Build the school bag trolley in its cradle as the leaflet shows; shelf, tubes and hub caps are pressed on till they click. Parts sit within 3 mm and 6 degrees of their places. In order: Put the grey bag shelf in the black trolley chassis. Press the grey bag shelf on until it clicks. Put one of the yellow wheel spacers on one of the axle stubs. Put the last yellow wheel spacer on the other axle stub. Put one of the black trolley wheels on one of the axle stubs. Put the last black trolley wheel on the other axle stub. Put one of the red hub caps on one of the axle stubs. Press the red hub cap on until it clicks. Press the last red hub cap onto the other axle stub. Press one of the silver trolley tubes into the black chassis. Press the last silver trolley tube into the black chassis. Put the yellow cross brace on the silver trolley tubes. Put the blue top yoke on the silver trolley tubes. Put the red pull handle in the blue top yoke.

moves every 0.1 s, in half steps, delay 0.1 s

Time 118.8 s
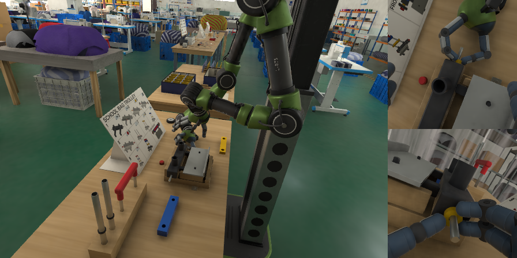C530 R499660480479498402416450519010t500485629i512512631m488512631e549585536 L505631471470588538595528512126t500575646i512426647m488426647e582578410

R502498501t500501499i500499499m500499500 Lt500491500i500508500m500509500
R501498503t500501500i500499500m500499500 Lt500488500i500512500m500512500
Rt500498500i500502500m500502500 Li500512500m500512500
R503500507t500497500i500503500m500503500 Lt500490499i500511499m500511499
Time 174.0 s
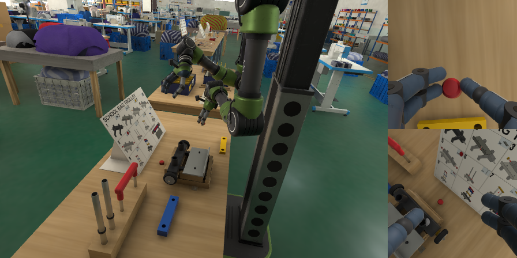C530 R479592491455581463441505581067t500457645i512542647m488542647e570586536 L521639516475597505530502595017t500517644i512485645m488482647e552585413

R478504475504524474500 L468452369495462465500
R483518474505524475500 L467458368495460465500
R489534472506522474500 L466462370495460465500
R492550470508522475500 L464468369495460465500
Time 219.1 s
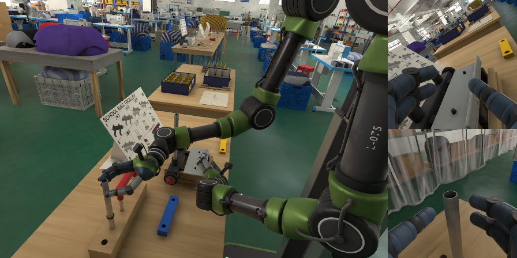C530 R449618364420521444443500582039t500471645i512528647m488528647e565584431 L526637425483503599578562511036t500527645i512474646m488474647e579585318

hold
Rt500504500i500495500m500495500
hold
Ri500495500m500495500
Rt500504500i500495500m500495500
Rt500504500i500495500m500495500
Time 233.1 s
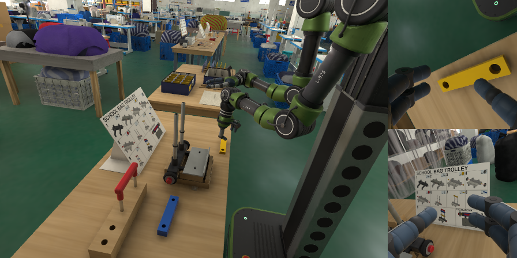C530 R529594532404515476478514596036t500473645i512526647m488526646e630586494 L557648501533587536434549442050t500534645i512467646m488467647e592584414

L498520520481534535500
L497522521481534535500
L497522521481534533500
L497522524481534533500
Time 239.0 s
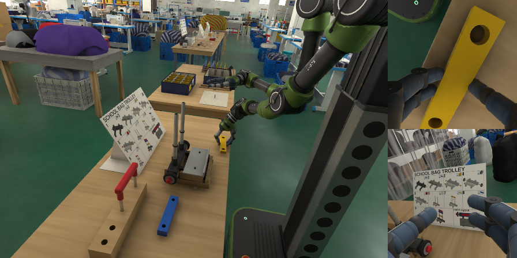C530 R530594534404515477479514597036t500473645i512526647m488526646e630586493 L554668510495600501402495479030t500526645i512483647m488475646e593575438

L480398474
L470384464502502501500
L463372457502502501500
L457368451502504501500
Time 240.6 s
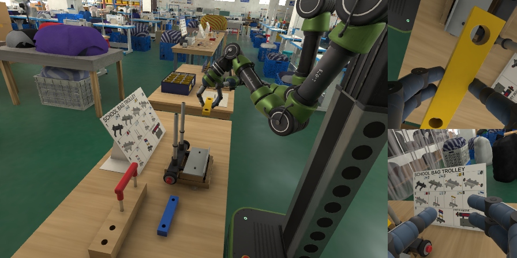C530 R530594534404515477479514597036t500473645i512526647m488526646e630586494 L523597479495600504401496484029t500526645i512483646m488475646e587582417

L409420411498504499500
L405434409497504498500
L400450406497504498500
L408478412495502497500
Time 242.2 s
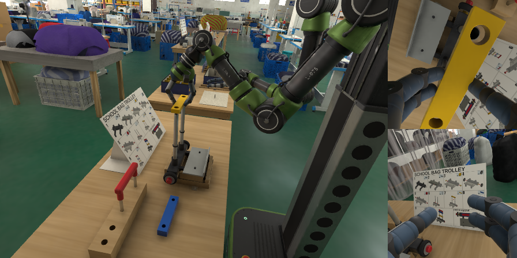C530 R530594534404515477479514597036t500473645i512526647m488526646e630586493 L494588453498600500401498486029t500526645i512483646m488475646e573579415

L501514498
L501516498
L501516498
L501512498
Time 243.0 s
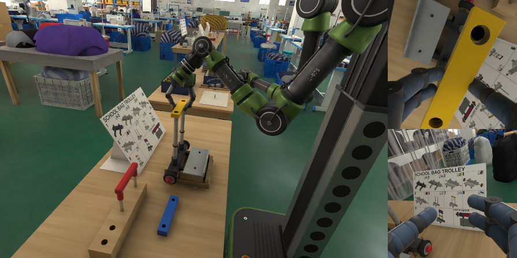C530 R530594534404515477479514597036t500473645i512526647m488526646e630586493 L494592454498600500401498486029t500526645i512483646m488475646e575580414

L504512498
L505526496
L505544496
L502556497
L501568498
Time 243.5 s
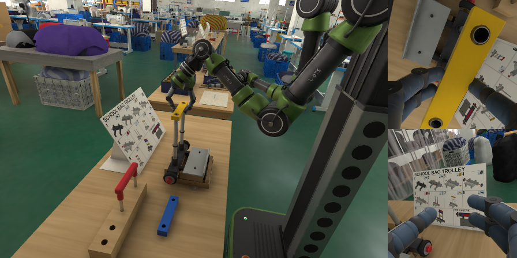C530 R530594534404515477479514597036t500473645i512526647m488526646e630586493 L494595453498600500401498486029t500526645i512483646m488475646e576580413

L501576498
L503578499
L504578498
L504578498
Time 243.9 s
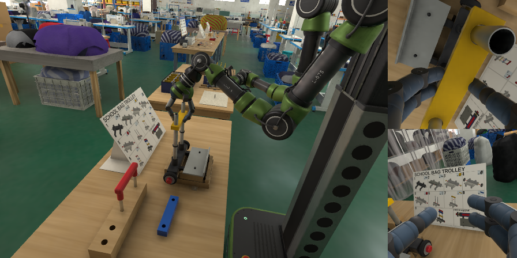C530 R530594534404515477479514597036t500473645i512526647m488526646e630586493 L494607453498600500401498486029t500526645i512483646m488475646e580582410

L504576498
L504568498
L503556499
L501542498
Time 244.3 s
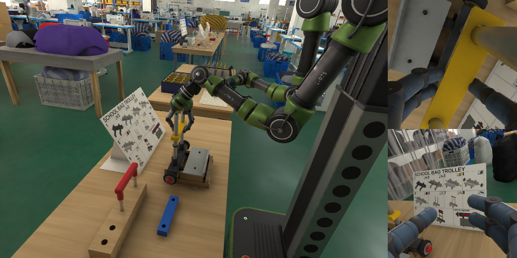C530 R530594534404515477479514597036t500473645i512526647m488526646e630586493 L495619453498600500401498486029t500526645i512483646m488475646e583583408

L501532498
L501520498
hold
hold
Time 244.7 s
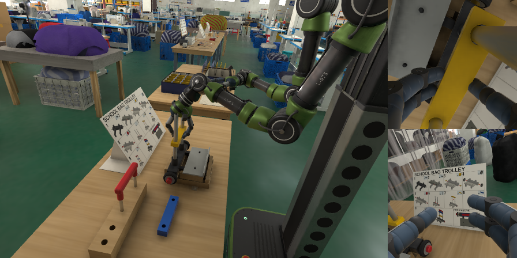C530 R530594534404515477479514597036t500473645i512526647m488526646e630586493 L494625453498600500401498486029t500526645i512483646m488475646e584583408

hold
R502484513495500497500 Lt500492498i500508497m500506498
R501468529487502495500 L503498499t500497499i500503499m500502499
R500450547481502493500 Lt500501500i500499500m500499500
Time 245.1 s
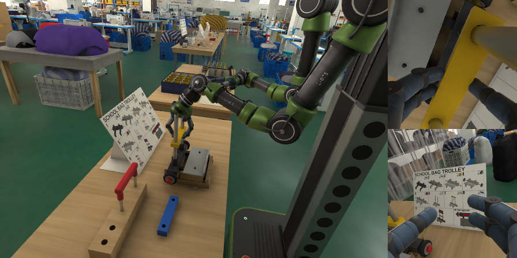C530 R530593534404515477479516597036t500473645i512526647m488526646e630586494 L494625453498600500401498486030t500526645i512483646m488475646e584583408

R501442557476502493500 L503494499t500502500i500498500m500498500
R501436561475502492500 L501480498t500503500i500497500m500497500
R502432564473502491500 L502464497t500504500i500496500m500495500
R502430564473502491500 L504442498t500507500i500487500m500494500
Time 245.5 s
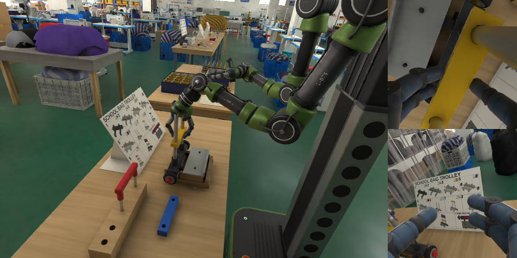C530 R530584543404517476481528594036t500473645i512526647m488526646e626586499 L494624453498600500401498486035t500529645i512481646m488473646e584583408

R502430564471502490500 L504426498500502500500t500504500m500496500
R503432562471502490500 L512422496498508499500
R503432562473502491500 L524432491497514498500
R502436559475502492500 L552470482498518496500
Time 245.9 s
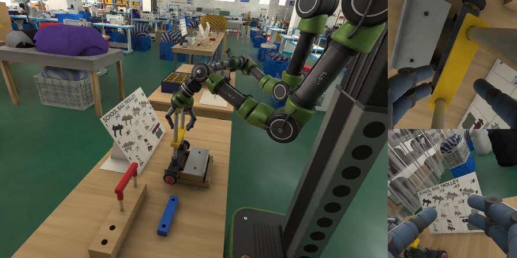C530 R530574553405518474484544589036t500473645i512526647m488526646e621586508 L495613453498600499401498488048t500534645i512469647m488468646e583583408

R502440555476502493500 L581514474500520496500
R503448546478502494500 L597556470505518496500
R504456537481502496500 L598582468507514497500
R503470523 L587598471508510498500
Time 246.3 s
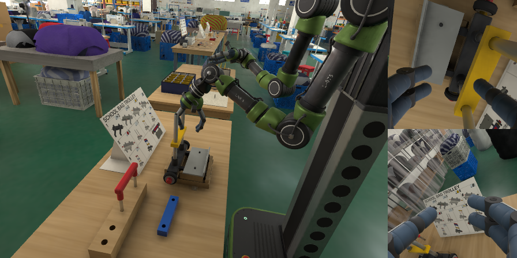C530 R530565562406519472487555582036t500473645i512526647m488526646e617585516 L507615450499600500400499498048t500534645i512468647m488468646e590585403

L574608474510506499500
R501492503498500499500 L556602480510502499500
L540590484510500499500
R501498498 L525560489
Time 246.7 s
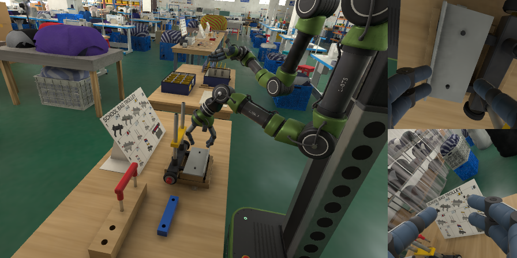C530 R530562565406519472488559580036t500473645i512526647m488526646e616585519 L518632446500600504400500502048t500534645i512468647m488468646e604586394

hold
hold
hold
hold
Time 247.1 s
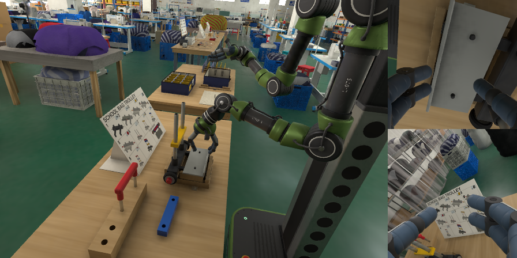C530 R530562565406519472488559580036t500473645i512526647m488526646e616585519 L520637445501600507400500501048t500534645i512468647m488468646e607586391

hold
B500503500
B500512500
L502500497 B500524500
L501500491 B500537500
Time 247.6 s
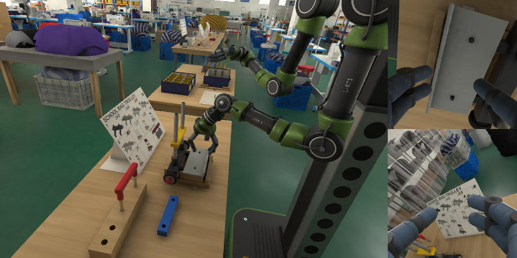C530 R529563563406519472488559580036t500473645i512526647m488526646e615585518 L520637443500600506400500501048t500534645i512468647m488468646e607586389

B500548500
B500557500
B499563499
B499566499
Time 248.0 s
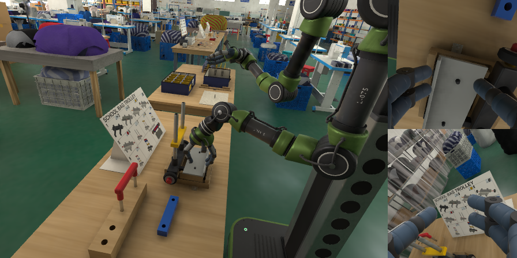C530 R525562541406519472488559580036t500473645i512526647m488526646e612585499 L516637421501600507400500501048t500534645i512468647m488468646e604586371

B500566500
B500563500
B500557500
B500550500
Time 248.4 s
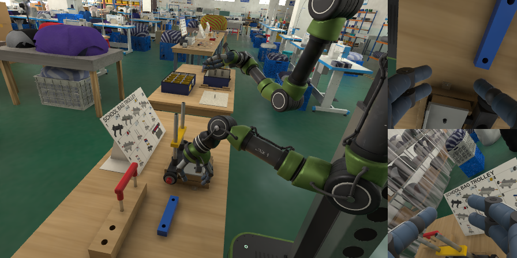C530 R521562514406519472488559580036t500473645i512526647m488526646e607585472 L511637395501600507400500502048t500534645i512468647m488468646e599586344

B500540500
B500529500
B500516500
hold
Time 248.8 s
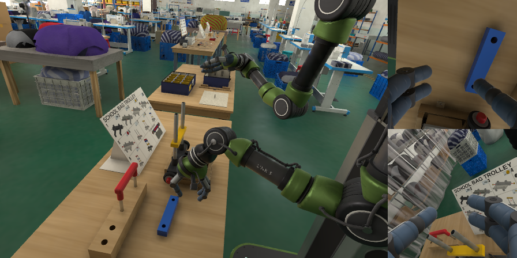C530 R518562498406519472488558580036t500473645i512526647m488526646e604585455 L508637379501600507400501501048t500534645i512468647m488468646e596586326

hold
hold
hold
hold
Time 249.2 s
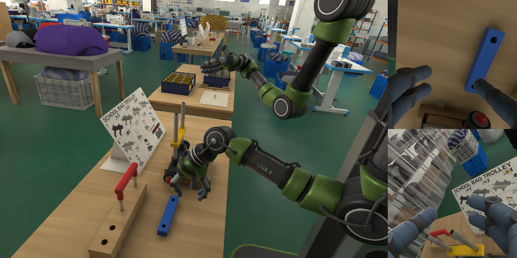C530 R518562500406519472488559580036t500473645i512526647m488526646e604585453 L508637380500600506400500502048t500534645i512468647m488468646e595586325

hold
L475524506496504502500
L451548520491510504500
L427572529490516506500
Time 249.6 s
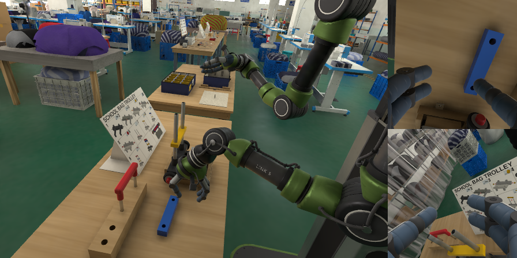C530 R518562498406519472488559580036t500473645i512526647m488526646e604585453 L506639380500600506400500502048t500534645i512468647m488468646e595586325

L417584530489520507500
L426584523495522509500
L445576518498522508500
L469552509500516507500
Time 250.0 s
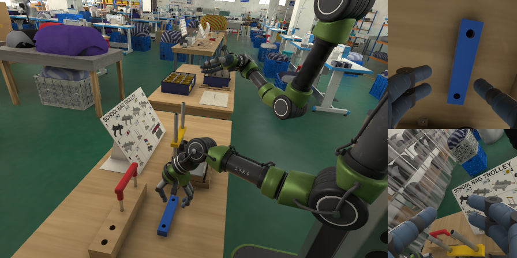C530 R518562499406519472488559580036t500473645i512526647m488526646e604585453 L494652384498600500401498513048t500534645i512468647m488468646e585586332

L486528503
hold
hold
hold
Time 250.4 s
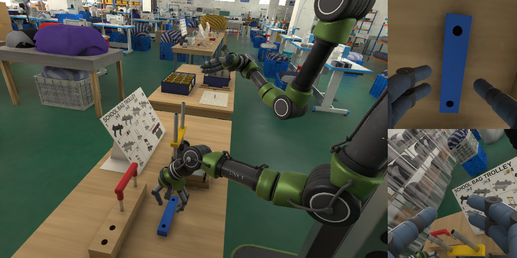C530 R518562499406519472488559580036t500473645i512526647m488526646e604585453 L491657385495600501402495518048t500534645i512468647m488468646e582586334

hold
L500520500
L500538504502502501500
L498554503
L499556502
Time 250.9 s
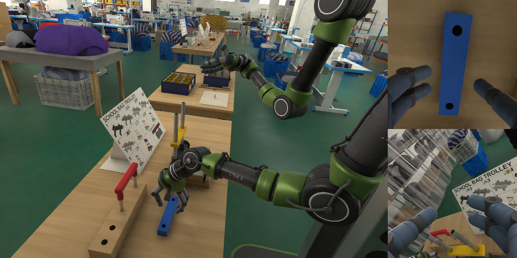C530 R518562499406519472488559580036t500473645i512526647m488526646e604585453 L491659386495600501402495518048t500534645i512468647m488468646e581586335

L500550500
L500540500
L501526498
hold
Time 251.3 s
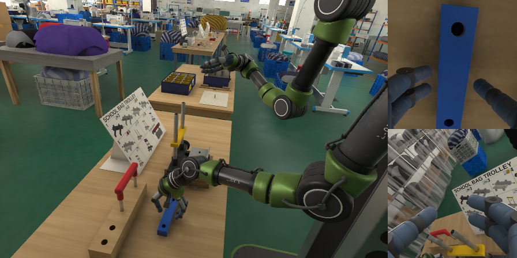C530 R518562499406519472488559580036t500473645i512526647m488526646e604585453 L491667386495600501402495519048t500534645i512468647m488468646e579585336

hold
L501500498
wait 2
Lt500496500i500505500m500504500
hold
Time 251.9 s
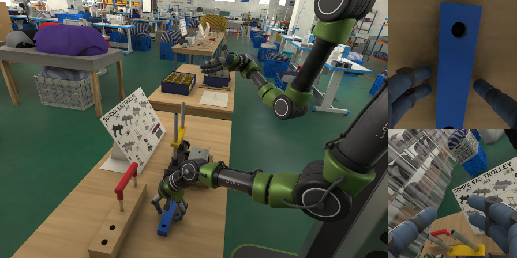C530 R518562499406519472488559580036t500473645i512526647m488526646e604585453 L491669386495600501402495519048t500534645i512468647m488468646e578585337

Lt500496500i500505500m500504500
Lt500496500i500505500m500504500
Lt500496500i500505500m500504500
Lt500496500i500505500m500504500
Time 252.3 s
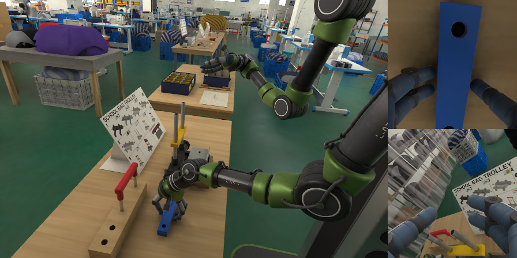C530 R518562499406519472488559580036t500473645i512526647m488526646e604585453 L491669386495600501402494519039t500529645i512473647m488472646e578585337

Lt500496500i500505500m500504500
Lt500496500i500505500m500504500
Lt500501501i500500499m500504501
Lt500501500i500501499m500499500
Lt500489497i500509497m500507498
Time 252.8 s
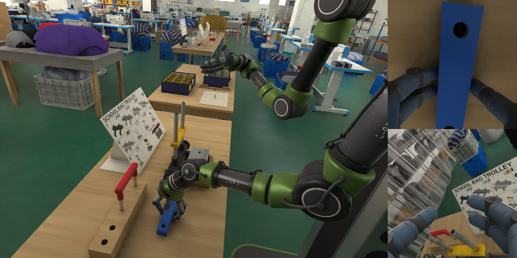C530 R518562499406519472488559580036t500473645i512526647m488526646e604585453 L491669386495600501402494519032t500526646i512477647m488477647e578585337

Lt500476490i500518494m500515494
Lt500469486i500524491m500522491
Li500524491
L501492498t500473488i500525491m500523491
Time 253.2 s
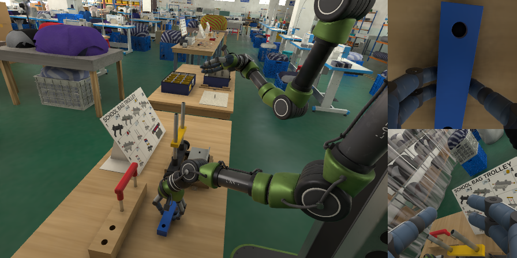C530 R518562499406519472488559580036t500473645i512526647m488526646e604585453 L491669386495600501402495519028t500523644i512478646m488478646e578585337

L501480498
L502460501
L505440503
L510416511
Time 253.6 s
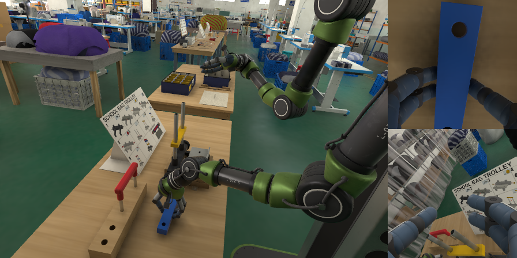C530 R518562499406519472488559580036t500473645i512526647m488526646e604585453 L491666386495600502402494519028t500523644i512478646m488478646e579585336

L516396521501500498500
L521378531
L526368539500500496500
L528362547
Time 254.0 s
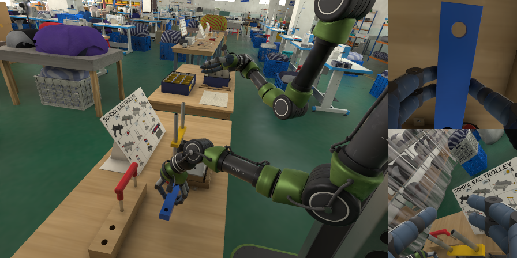C530 R518562499406519472488559580036t500473645i512526647m488526646e604585453 L493650390495600502402495519028t500523644i512478646m488478646e582586335

L527360553500500496500
L525360557502500497500
L523362563502500497500
L523364567502500497500
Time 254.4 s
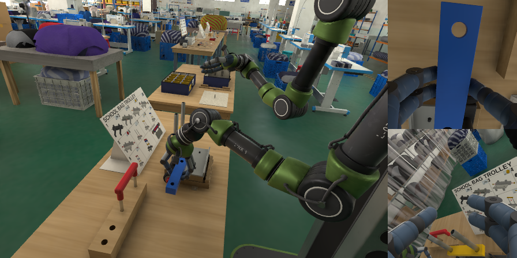C530 R518562499406519472488559580036t500473645i512526647m488526646e604585453 L497629398497600502402496519028t500523644i512478646m488478646e581585337

L521366573500500496500
L519370581500500496500
L516374586
L513380592502500497500
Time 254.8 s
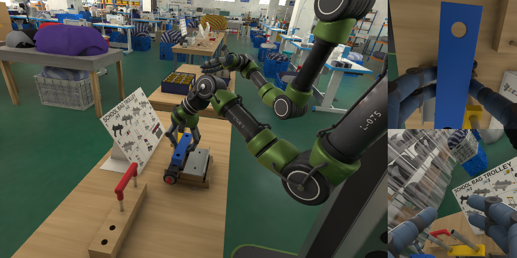C530 R518562499406519472488559580036t500473645i512526647m488526646e604585453 L500608410498600503402498519028t500523644i512478646m488478646e575583345

L511384599
L507394606499500497500
L500402617499500497500
L490422622
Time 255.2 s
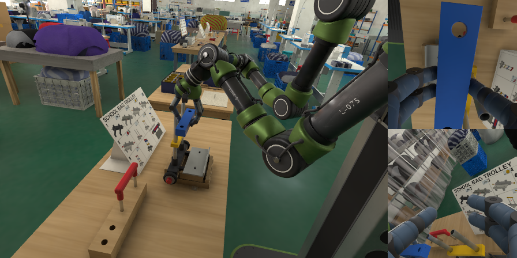C530 R518562499406519472488559580036t500473645i512526647m488526646e604585453 L501591426500600503402499519028t500523644i512478646m488478646e566577359

L479444629498500499500
L470472622
L462500603497498501500
L469514572
